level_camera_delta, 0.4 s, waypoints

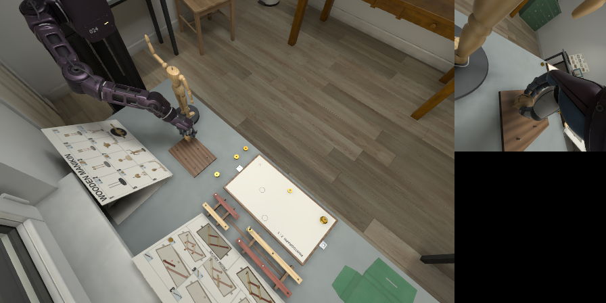R -187 830 511, 0 96 -26, 100 -1 -2, 23, tips 13 20 104, 20 56 105, 5 56 105, -8 34 50, -18 33 45. Base. Camera 1606, -2 89 46, 100 2 0

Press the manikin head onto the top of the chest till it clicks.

R499423506500499500486t501516496i499493498m500491497r500501499l500501499 B500500500
